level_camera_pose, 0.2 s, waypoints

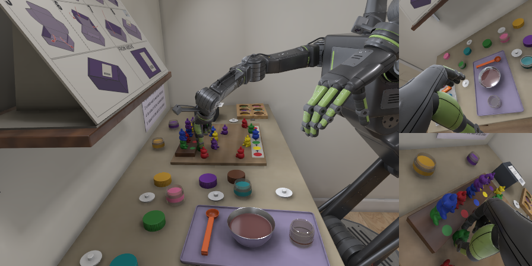R -25 414 938, -1 100 0, -22 -1 97, 10, tips 15 29 124, 15 63 125, 6 43 74, -10 40 65, -21 39 60. L 248 186 477, 0 100 0, 99 0 15, 96, tips 15 12 123, 21 -106 124, 4 -106 125, -13 -107 122, -28 -104 102. Base. Camera 458, -2 37 93, 100 6 0
R494603485499600500478499597010t500500500i500500500m500500500r500500500l500500500 L562546369500600500599500515096t500500500i500500500m500500500r500500500l500500500 B500500500

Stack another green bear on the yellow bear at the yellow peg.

R494603485499600500478500597000t500506498i501495498m500500497r500500497l501500497
